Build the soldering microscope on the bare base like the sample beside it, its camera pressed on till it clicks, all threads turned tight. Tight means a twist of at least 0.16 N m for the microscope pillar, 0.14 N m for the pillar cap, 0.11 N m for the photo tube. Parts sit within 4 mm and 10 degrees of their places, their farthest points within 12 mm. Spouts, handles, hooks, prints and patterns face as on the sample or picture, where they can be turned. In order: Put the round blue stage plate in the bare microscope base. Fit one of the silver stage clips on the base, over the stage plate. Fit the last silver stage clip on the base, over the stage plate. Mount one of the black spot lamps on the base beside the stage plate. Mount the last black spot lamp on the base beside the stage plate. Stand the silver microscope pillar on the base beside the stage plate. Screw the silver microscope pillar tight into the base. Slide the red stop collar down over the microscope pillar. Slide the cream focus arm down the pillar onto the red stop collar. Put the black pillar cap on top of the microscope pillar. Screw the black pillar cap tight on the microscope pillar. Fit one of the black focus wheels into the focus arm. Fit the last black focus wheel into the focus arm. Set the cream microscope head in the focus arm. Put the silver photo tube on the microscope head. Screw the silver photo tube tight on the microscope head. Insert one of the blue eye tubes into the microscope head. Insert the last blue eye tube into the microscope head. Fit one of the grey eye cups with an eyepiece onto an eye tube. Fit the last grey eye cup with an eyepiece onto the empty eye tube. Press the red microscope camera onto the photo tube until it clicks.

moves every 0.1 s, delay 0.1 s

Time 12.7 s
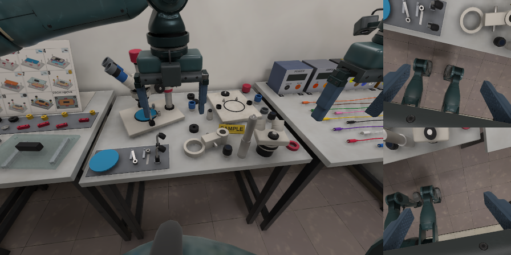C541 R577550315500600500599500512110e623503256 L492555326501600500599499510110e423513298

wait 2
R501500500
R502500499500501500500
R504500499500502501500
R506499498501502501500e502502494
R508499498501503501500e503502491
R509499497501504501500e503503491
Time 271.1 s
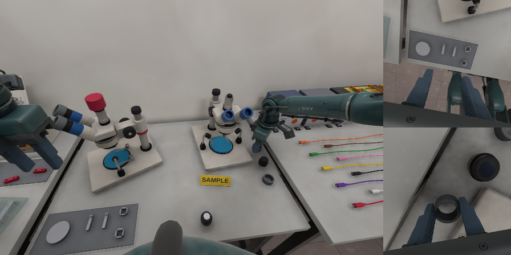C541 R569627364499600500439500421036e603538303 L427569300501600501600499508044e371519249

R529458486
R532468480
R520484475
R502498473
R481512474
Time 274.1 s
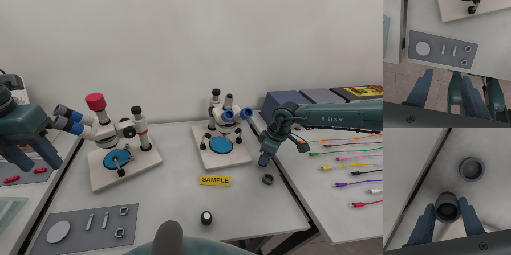C541 R569627347499600500439500421036e613538295 L427568300501600501600499508044e371519250

R501507500
R501503500
R501502500
hold
hold
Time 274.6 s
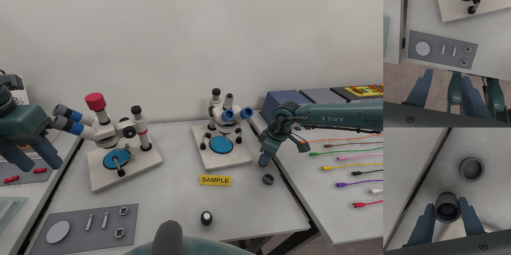C541 R569626347499600500439500421036e613538294 L427568300501600501600499508044e371519249

hold
R500499500
R500494500
R500485500
R499475500
R498466499 L500500500
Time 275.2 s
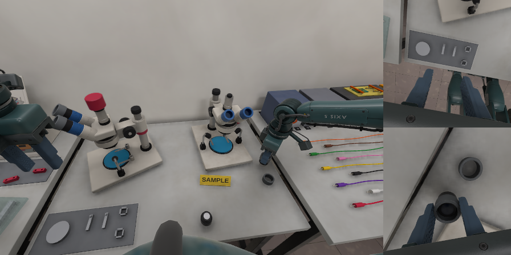C541 R569621346499600501439500421036e614536293 L427568300501600501600499508044e371519249

R496461498
R494459497e503483494
R493459497500499500500
R491460496503497500500
R489461497507494501500
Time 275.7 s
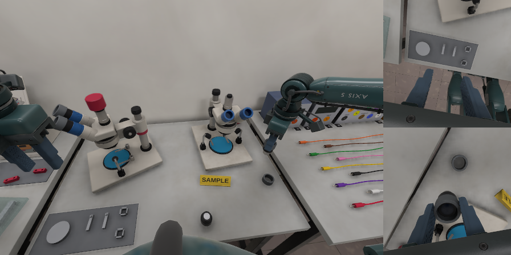C541 R567602345499600501440501420036e616530290 L427568300501600501600499508044e371519249

R487461497512489502500
R485461498517484502500
R483462498520482501500
R482462499521482500500
R481462499521482498500e507493486
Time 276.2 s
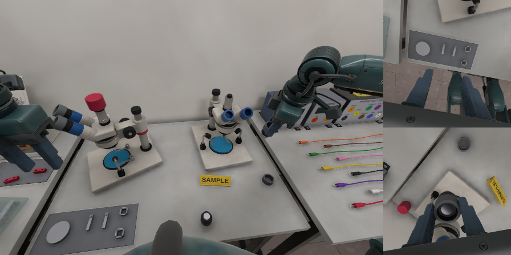C541 R559582344494596528460523411036e621526282 L427568300501600501600499508044e371519249

R479463499521483497500
R477466501520484496500
R478472503518486496500
R483485507514490497500
R490498509510493498500
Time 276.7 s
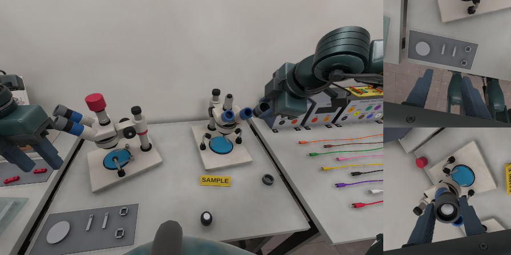C541 R548565344487581557487556418036e623523278 L427568300501600501600499508044e371519249

R495503507
R499502502502499499500
R500500500
hold
hold
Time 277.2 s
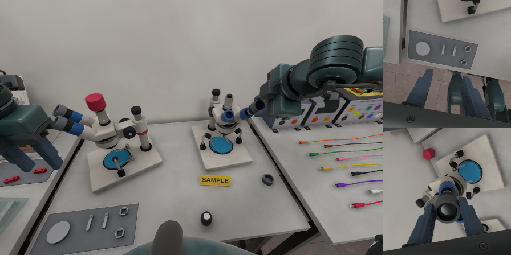C541 R546566346486577562492561422036e622524279 L427568300501600501600499508044e371519249

R499504503
R498507506
R499509507
R499508506
R499508506501501500500
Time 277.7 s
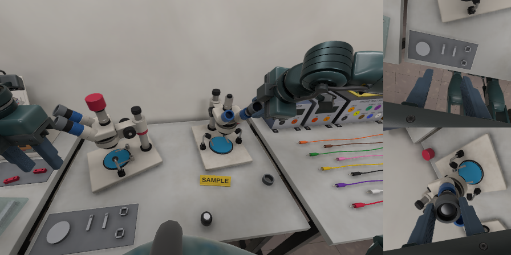C541 R546569349486577562492561421036e621524281 L427568300501600501600499508044e371519249

R499507506
R499508506500500499500
R499507506
hold
R500501501
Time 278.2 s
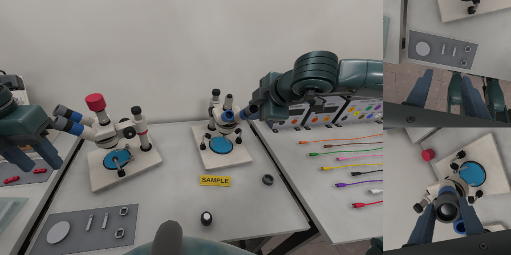C541 R545572352487577562492562422036e620525283 L427568300501600501600499508044e371519249

hold
hold
R500501500500500500510
hold
hold
R500500500
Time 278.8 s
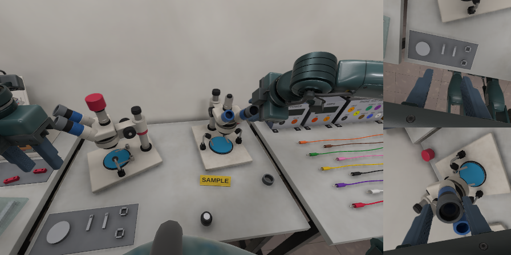C541 R545572352487577562492562422046e620525283 L427568300501600501600499508044e371519249

R500498499
R501496497
R501490492499499500500e504495493
R502483486498498500500e504493490
R507479483496496498500
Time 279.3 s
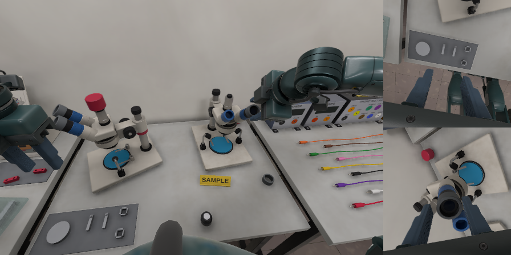C541 R545570349486578561493561421046e620524282 L427568300501600501600499508044e371519249

R514480483493494497500
R523491490491492496500
R530509499489490496500
R533528506488488495500
R531540507487487495500
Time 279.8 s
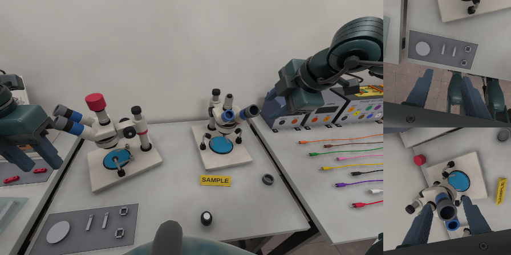C541 R558568345484588545510547412046e626527273 L427568300501600501600499508044e371519249

R527545505487487495500
R523548501487486496500
R520550496487486497500e499506504
R516551491487486498500
R512550487487486498500
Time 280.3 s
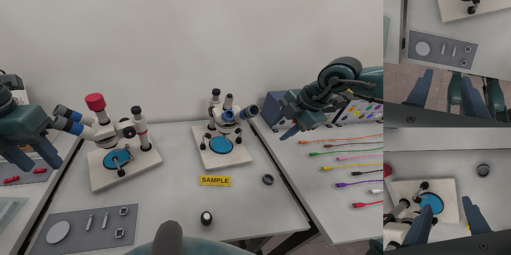C541 R570593345482597519534524409046e626531275 L427568300501600501600499508044e371519249

R509551482487485498500
R505550479487485499500
R502548476488486500500
R500540479489488500500
R499529485492491500500
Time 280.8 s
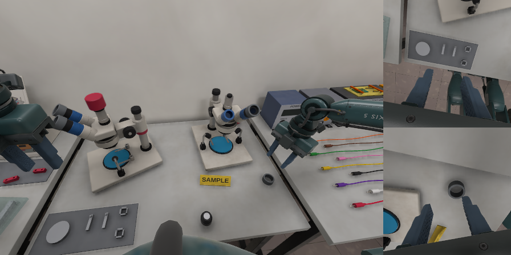C541 R572618334482598492557504418046e623537281 L427568300501600501600499508044e371519249

R498517492495495501500e495502508
R499507496498498501500e498499503
hold
hold
hold
hold
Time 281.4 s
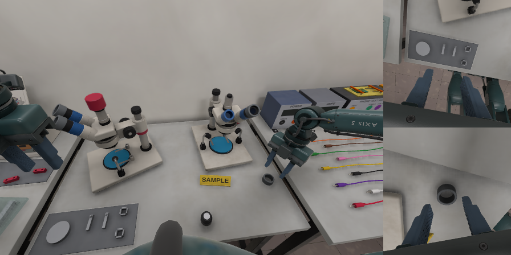C541 R571623332482597487561500420046e622538283 L427568300501600501600499508044e371519249

hold
R499499501
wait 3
R499507499500500500507
R497514498
R496522497
